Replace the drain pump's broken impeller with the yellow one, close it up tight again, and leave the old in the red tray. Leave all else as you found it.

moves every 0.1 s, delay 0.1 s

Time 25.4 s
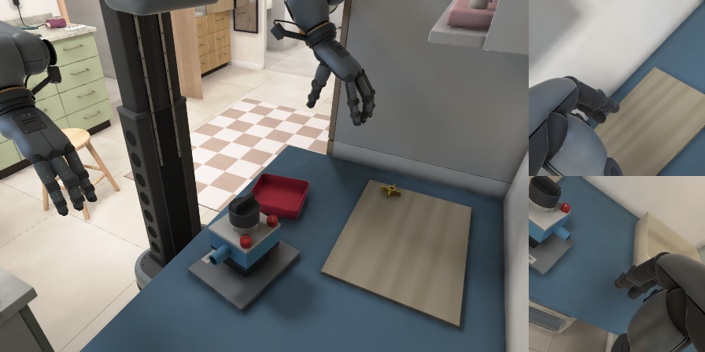C534 R423590377500600500577500436096t517487622i529606624m506607625r482607621e342529456 L543576428500600500423500564096t517513622i529394624m506393625r482393621e539536532

hold
R502498501500498500500t500506502i499494501m500494500r501494500 L498501504e503498503
R505495502500495500500t500511502i499489501m500488500r501488500 L494503509e507494508
R509491503500492500500t500512501i499488501m500488500r501488500 L488506519e512489515
R513487504500488500500t500512500i499488500m500488500r501489500 L482510531e512492524
R517483505500484500500t500510500i499488500m500488500r501488500 L477514539
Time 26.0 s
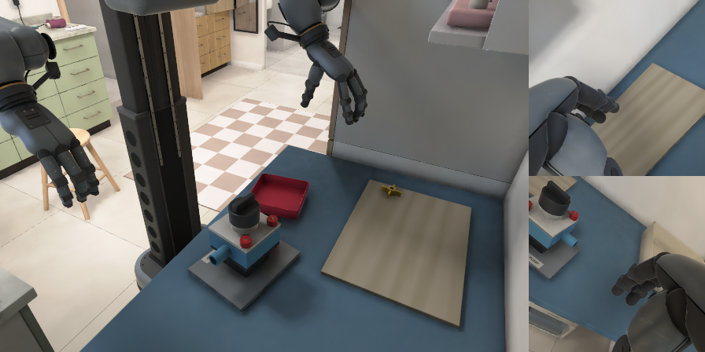C534 R426587378500600500582500443079t517499624i528594625m506595625r483595621e342527454 L539578434500600500423500564096t517513622i529394623m506393625r482393621e542534535

R519481506500482500500t500511500i499489500m500488500r501489500 L473516544
R520480507500481500500t500512500i499489500m500488500r501488500 L473516546500500500500
R520480507500481500500t500511500i499488500m500488500r501488500 L475516547
R520481506500482500500t500510500i499490500m500489500r501489500 L479516549e498505540
R520481505501481499500t500509500m500495500r500495500 L484516551e497503544
